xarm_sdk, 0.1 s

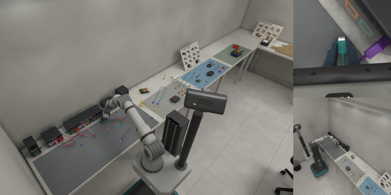R 36 -700 19, 35 -23 -91, -54 -84 1, 19. Base. Camera 617 432 1419, -54 -52 -66, -72 69 6
arm.set_servo_cartesian([36.2, -700.1, 19.4, 179.3, -24.8, -32.5])
arm.set_gripper_position(143)
base.move(0.0, 0.0, 0.0)

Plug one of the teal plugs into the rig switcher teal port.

arm.set_servo_cartesian([33.9, -697.6, 50.5, 179.3, -24.8, -36.9])
arm.set_gripper_position(1)
